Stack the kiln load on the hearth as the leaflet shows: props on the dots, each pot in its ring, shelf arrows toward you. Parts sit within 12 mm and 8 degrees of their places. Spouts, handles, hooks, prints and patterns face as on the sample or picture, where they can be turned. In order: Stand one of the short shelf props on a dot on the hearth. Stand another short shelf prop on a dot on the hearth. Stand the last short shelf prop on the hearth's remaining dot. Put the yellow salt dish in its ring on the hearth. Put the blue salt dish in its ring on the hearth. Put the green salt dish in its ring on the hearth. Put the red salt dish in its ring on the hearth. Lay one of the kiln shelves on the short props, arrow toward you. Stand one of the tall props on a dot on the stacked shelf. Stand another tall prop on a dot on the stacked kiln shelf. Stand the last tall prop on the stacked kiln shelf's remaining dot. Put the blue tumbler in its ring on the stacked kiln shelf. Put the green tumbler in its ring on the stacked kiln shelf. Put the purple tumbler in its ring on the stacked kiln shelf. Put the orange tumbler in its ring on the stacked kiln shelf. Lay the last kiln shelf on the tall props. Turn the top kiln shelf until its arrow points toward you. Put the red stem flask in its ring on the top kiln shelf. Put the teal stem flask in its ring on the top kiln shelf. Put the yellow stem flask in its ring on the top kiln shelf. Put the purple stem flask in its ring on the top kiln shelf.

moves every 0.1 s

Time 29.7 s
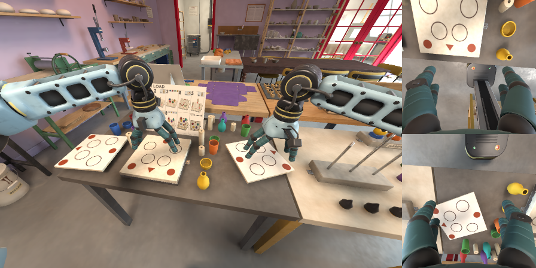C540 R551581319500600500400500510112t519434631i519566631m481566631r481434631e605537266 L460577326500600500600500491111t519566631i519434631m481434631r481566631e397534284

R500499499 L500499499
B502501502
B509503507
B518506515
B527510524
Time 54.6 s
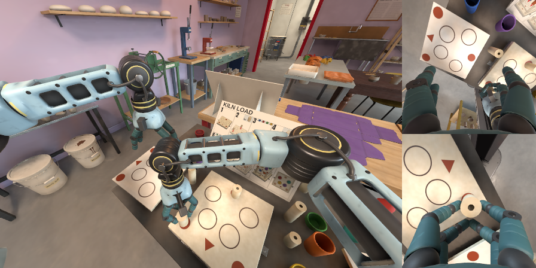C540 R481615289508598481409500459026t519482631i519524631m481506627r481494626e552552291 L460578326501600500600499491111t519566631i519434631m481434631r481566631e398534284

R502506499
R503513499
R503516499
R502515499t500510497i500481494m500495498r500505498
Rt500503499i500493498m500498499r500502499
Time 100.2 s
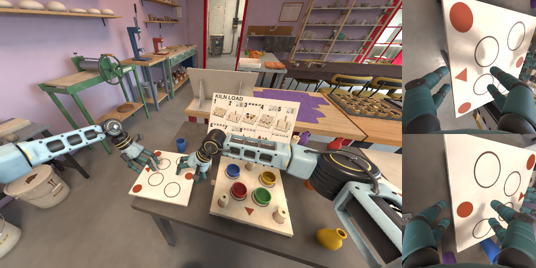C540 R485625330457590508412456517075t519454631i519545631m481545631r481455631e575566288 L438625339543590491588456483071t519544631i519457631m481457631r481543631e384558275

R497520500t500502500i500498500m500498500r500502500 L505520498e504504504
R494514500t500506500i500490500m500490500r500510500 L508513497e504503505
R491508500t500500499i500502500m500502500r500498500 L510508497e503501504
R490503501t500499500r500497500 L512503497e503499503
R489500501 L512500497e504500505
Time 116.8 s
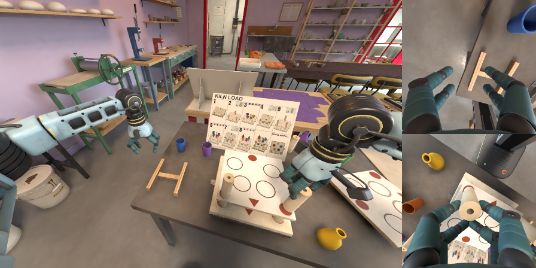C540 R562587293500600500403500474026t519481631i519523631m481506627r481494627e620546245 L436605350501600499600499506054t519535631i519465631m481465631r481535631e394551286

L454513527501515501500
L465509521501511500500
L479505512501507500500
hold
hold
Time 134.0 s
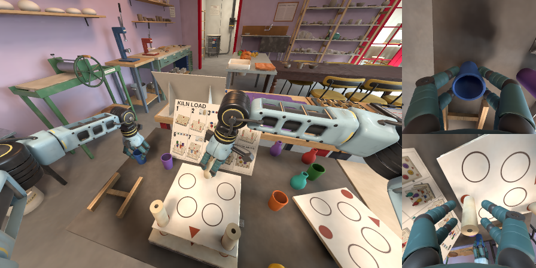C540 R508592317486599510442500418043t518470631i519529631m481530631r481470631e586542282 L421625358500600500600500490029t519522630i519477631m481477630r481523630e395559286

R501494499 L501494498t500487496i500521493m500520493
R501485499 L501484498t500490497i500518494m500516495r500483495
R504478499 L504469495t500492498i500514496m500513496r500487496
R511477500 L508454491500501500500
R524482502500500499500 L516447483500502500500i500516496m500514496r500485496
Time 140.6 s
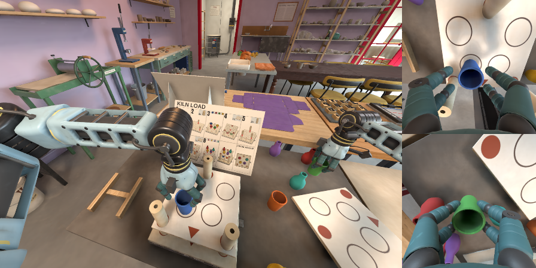C540 R622613334500600501442501418026t519478630i519521630m481521630r481478630e614556257 L484592293500600500597500474055t519536631i519465631m481465631r481535631e407541293

R477438496t500511496i500484494m500484494r500517494 L478486542500497500500
R468441494t500512496i500481493m500482493r500519493 L471497555500496500500
R459445493e498480499 L468505561500495500500
R450452491499500500500 L466511563501495500500
R442458490 L466514564501495501500
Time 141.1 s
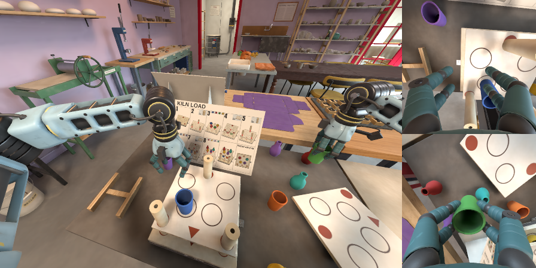C540 R608591332500600501442501418025t519479630i519520630m481521630r481479630e615548256 L473591315501600499598499480055t519536631i519465631m481465631r481535631e401544290

R436466489 L466517564501495501500
R432473488 L467520563501495501500e502509503
R430478488 L467526561501495500500e503511504
R428482488 L469531558502495500500e507510506
R427483488 L473537551502495500500e508515507
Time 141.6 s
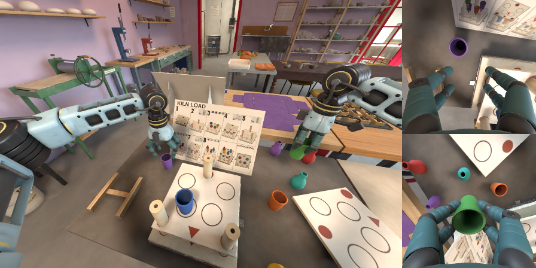C540 R581581328501600501442501418025t519479630i519520630m481521630r481479630e612544259 L461600340501600499599499487055t519536631i519465631m481465631r481535631e401548291

R427484488 L478541542502496501500e510517508
R427485487 L485540529e509517507
R427485487 L490536517502498501500e506515505
R427485487 L495524507e503509502
R427484487 L498513502501499500500
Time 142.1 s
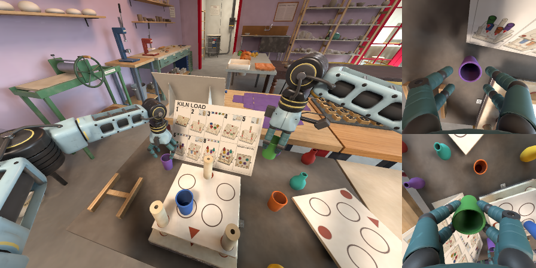C540 R553576323501600500442501418025t519479630i519520630m481521630r481479630e604539267 L456615350500600500600500490055t519536631i519465631m481465631r481535631e404554293

R427485487
R427484487
R428484488
R428485488
R428486488
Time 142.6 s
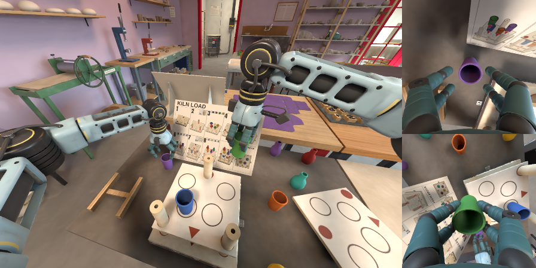C540 R524569319501600500442500418025t519479630i519520630m481521630r481479630e588533278 L456615350500600500600500490055t519536631i519465631m481465631r481535631e405554293

R428488487e446485516
R430493487
R433500488
R439510489
R445519490
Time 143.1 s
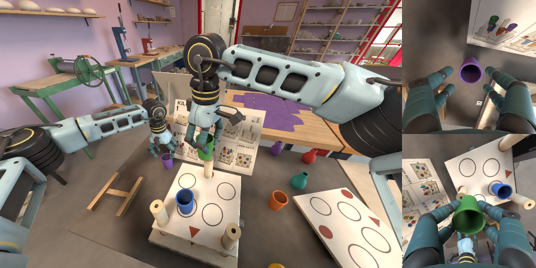C540 R498568315501600500442500418025t519479630i519520630m481521630r481479630e567528283 L456614350500600500600500490055t519536631i519465631m481465631r481535631e405554293

R454531491
R462540493
R473550495
R482555496i501482493m501482493r501519493
R490551497i501482493m501482493r501519493
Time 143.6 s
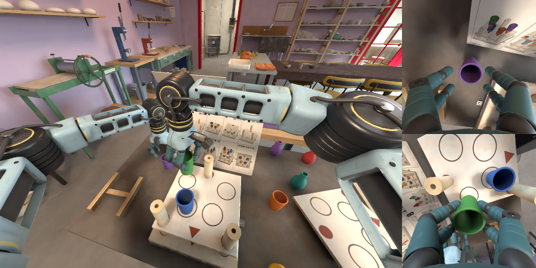C540 R485585313501600500442500418025t519479630i519520630m481521630r481479630e556533287 L456614350500600500600500490055t519536631i519465631m481465631r481535631e405554293

R495541497i501482493m501482493r501519493
R498525498i501482493m501482493r501519493
R500512498i501482493m501482493r501519493
Ri501482493m501482493r501519493
Rt499506498i501488496m501488496r501512496
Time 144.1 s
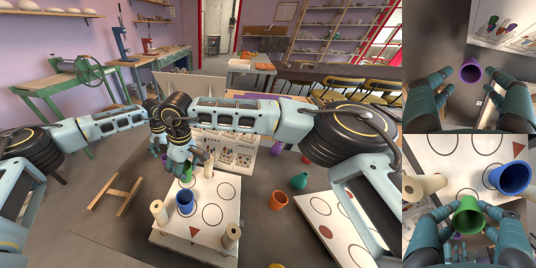C540 R483594313500600500442500418025t519479630i519520630m481521630r481478630e556538288 L456614350500600500600500490055t519536631i519465631m481465631r481535631e405554293

Ri502488496m502488496r502512496
Ri502488496m502488496r502512496
Ri502489496m502488496r502513496
Ri502489496m502488496r502513496
R503500499i502489496m502488496r502513496 L502499498
Ri502488496m502488496r502513496 L503498498
Ri502488497m502488497r502513496
Ri502489497m502488497r502513496
Ri502488496m502488496r502513496 L501499499
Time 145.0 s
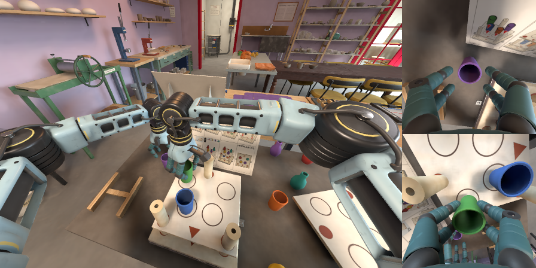C540 R484594313500600500442500418026t519479630i519521630m481521630r481478630e556538288 L456614350500600500600500490055t519536631i519465631m481465631r481535631e405554293

Ri502488496m502488496r502513496
Rt499508498i502486495m502485495r502515495
Rt499510497i502483494m502482494r502518494 L501503499
Rt499511497i502482493m502481493r502519493 L502511498
R501502499i502482494m502482493r502519493 L502520498
R501509499i502482494m502482493r502519493 L502525498
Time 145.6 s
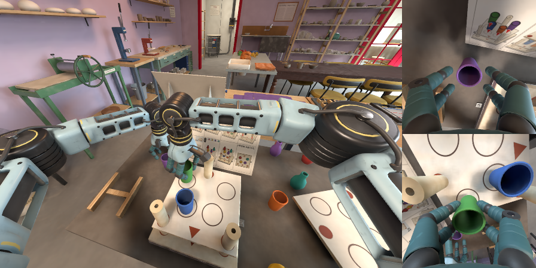C540 R484595313500600500442500418025t518479630i519520630m481521630r481479630e556538288 L457618350500600500600500490055t519536631i519465631m481465631r481535631e405555293

R502514499i502482494m502482493r502519493 L501525499t500495500i500505500m500505500r500495500
R501515498i502482494m502482493r502519493 L501521499
R501511498i502482493m502482493r502519493 L501514499t500495500i500505500r500495500
R501507498i502482493m502482493r502519493 Li500505500m500505500r500495500
Ri502482493m502482493r502519493 Li500502500m500501500r500499500
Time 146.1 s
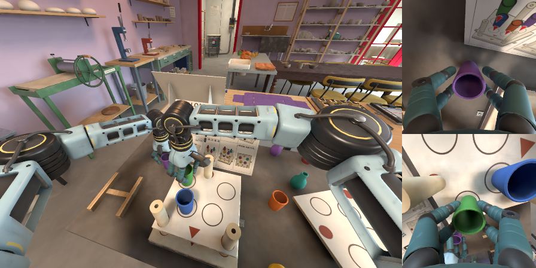C540 R484599313500600500442500418025t518479630i519520630m481521630r481479630e557540289 L457625350500600500600500490044t519530631i519470631m481470631r481530631e406558294

Ri502483493m502482493r502519493 L501500499
Rt500507498i501489496m501489496r501512496 Lt500491500i500505500m500505500r500495500
Rt500501500i500498500m500498500r500502500 Lm500505500r500495500
Rt500498500i500502500m500502500r500498500 Lt500496500i500505500
R501499499t500496500i500503500m500503500r500496500 Lt500499500i500505500m500505500r500495500
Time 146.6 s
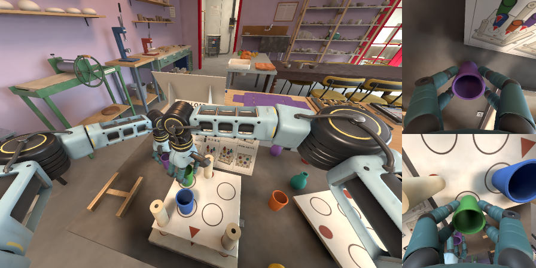C540 R484600313500600500442500418029t519477630i519522631m481523631r481477630e557540289 L457625350500600500600500490033t519524631i519474631m481475631r481525631e406558294

Rt500492500i500509500m500508500r500492500 Lt500501500i500500499r500495500
Rt500486500i500515500m500514500r500486500 Lt500498500i500503500m500502500r500498500
Rt500489500i500512500m500511500r500489500 Lt500492498i500511497m500509497r500490497
Rt500495500i500507500r500494500 Lt500490497i500516495m500515495r500485495
Ri500502500m500502500
hold
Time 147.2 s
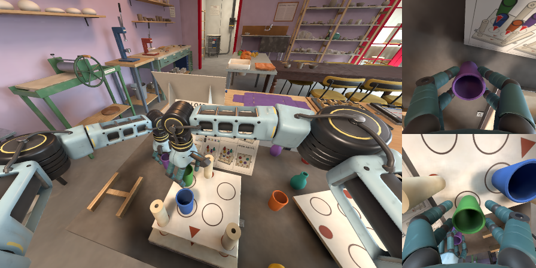C540 R484600313500600500442500418055t519464630i519535631m481535631r481465630e557540289 L457625350500600500600500490029t519522630i519476631m481477630r481523631e406558294

R501496499 L501495498
R501486499 L501485498
R502474499 L502470498
R504459498 L503452497
R508451497 L505438495t499491497i500516495r500485495
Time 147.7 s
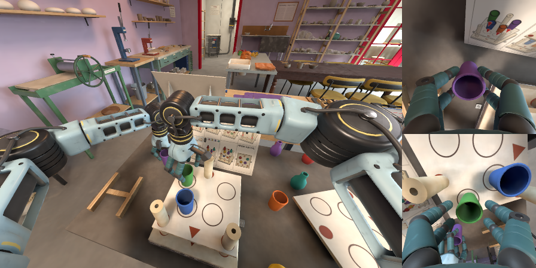C540 R485591313500600500442500418055t519465630i519535631m481535631r481465630e557538288 L457616349500600500600500490029t519522630i519476631m481477630r481523631e405556293

R517451496 L509430492t499490497i500518494m500516495r500483494
R527459495 L514428489t500488496i500520493m500519493r500481493e506471500
R539471494 L520429485t500488496i500521493m500520493r500480493e510470501
R549483493 L525433481e514469502
R559494492 L531439477e516473502
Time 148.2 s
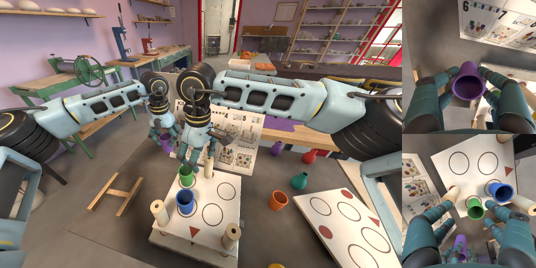C540 R497578311500600500442500418055t519465630i519535631m481535631r481465630e567531285 L464588345500600500600500490028t519521630i519477631m481478630r481522630e407545293

R565504491 L536446473
R568513490 L542454468
R569519490 L547461464
R569522490 L552469460500500500500
R568523490 L556475458
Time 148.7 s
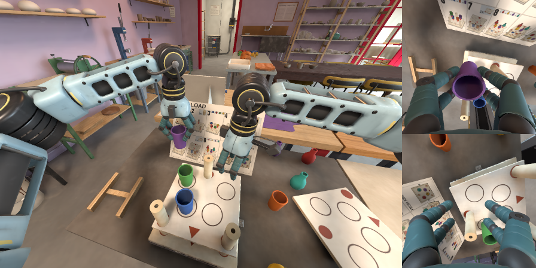C540 R524583308499600501442500418055t519465630i519535631m481535631r481465630e591535277 L481572332500600500600500490028t519521630i519477631m481478630r481522630e415536294

R568524490 L558480456
R567526490 L558486455
R566528490 L557492456
R565531490 L555499458
R562534491e534520456 L550509461
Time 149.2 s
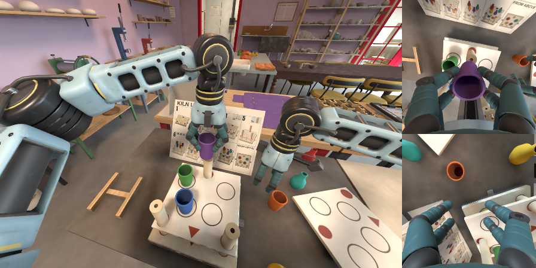C540 R550594305499600500442500418055t519465630i519535631m481535631r481465630e610544262 L504568315500600500600500490028t519521630i519477631m481478630r481522630e430531296

R558538492 L544520466
R549543493 L536532471
R538545494 L528543477e521511504
R525540496 L520552483
R513531497 L513554488
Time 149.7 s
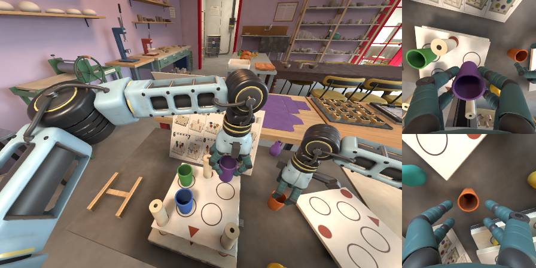C540 R567611303499600500442499418055t519465630i519535631m481535631r481465630e619552247 L517582305500600500600500491028t519521630i519477631m481478630r481522630e440533298

R505518498 L506549493
R501508499 L502537496
hold
L499509498
Lt499489497i500519493m500517494r500482494
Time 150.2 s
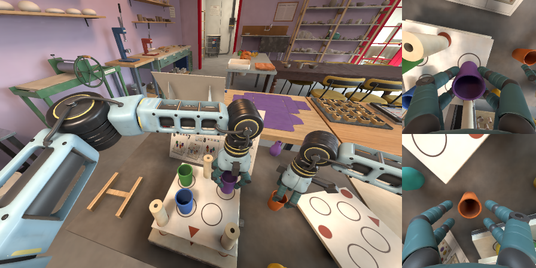C540 R568614302500600500442500418055t519465630i519535631m481535631r481465630e620554246 L518594303500600500600500490028t519521630i519477631m481478630r481522630e442539300

Lt499492498i500515495m500512496r500487496
hold
Lt500492498
Lm500513496
R498499499 L498499499
R497499499 L497499500
hold
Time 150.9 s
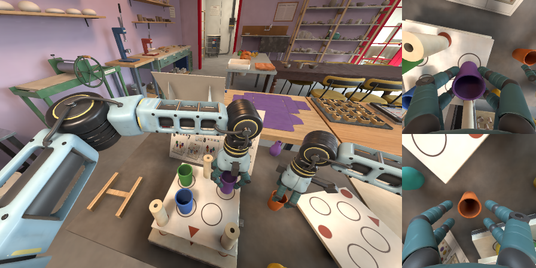C540 R568614303500600500442500418055t519465630i519535631m481535631r481465630e620554246 L518594304500600500600500490029t519522630i519477631m481477630r481523631e441539300

hold
L498500499
hold
hold
R499509499 L499499499
R498518498 L499500499
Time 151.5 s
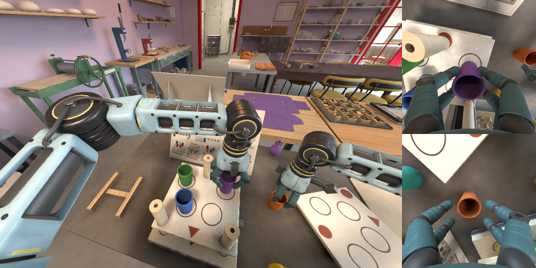C540 R568615303500600500442500418055t519465630i519535631m481535631r481465630e620554247 L518594304500600500600500490029t519522630i519477631m481477630r481523631e441539300

R498525498 L499506499
R499526498t500505500i500495500m500495500r500505500 L499513499
R499522499 L499515499
R499516499i500495500m500495500 L499514499t500491497i500516495m500514496r500486496
R499509499t500503500i500495500m500495500r500505500 Lt500490497i500518494m500516495r500484495
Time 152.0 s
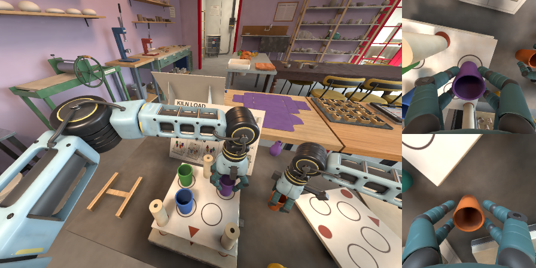C540 R567625302500600500442500418046t519469630i519531631m481531631r481469631e619556248 L518599304500600500600500490029t519522630i519477631m481477630r481523631e441541300

Rt500500501i500499500m500500501r500500501 L499504499t500488496i500520493m500518494r500481494
Rt500505500i500492499m500492499r500508499 Li500521492m500519494r500480493
Ri500495500m500495500r500505500 Lt500491497i500516494m500514495r500485495
Rt500505500m500495500 Lt500497500i500506499m500505499r500495499
Rt500504500i500496500m500496500r500504500 Lt500501500i500499500m500499500r500501500
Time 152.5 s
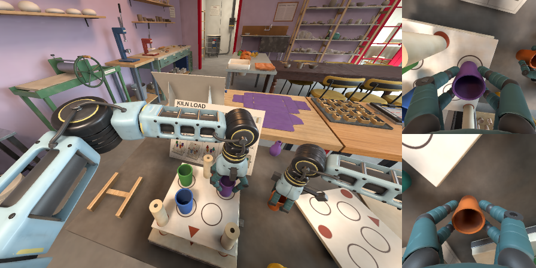C540 R567625302500600500442500418034t519475631i519525631m481525631r481475631e619557248 L518600304500600500600500490030t519522631i519476631m481477630r481523631e441541300

Rt500504500i500496500m500496500r500504500 Lt500503500i500497500m500497500r500503500
Rt500499500m500501500 Lt500505500i500495500m500495500r500505500
Rt500504499i500494499m500493498r500506499 Lt499513500i500488500m500488500r500512500
Rt500510497i500486496m500484495r500513496 Li500491500r500510500
Rt500514496i500480493m500478492r500520493 Lt499507500m500493500
